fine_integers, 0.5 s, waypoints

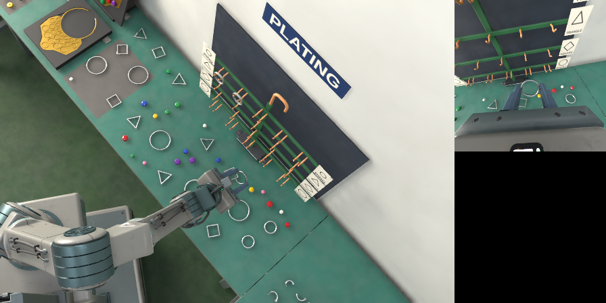R 109 -574 202, 35 -73 -58, -91 -41 -3, 39. Base. Camera -181 -359 1485, 28 -15 -95, -21 -97 9
10899,-57397,20184,20438,-13346,10688,3858,0,0,0

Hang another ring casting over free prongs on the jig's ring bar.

19637,-59097,30842,16513,-9986,15132,2750,-11,0,1
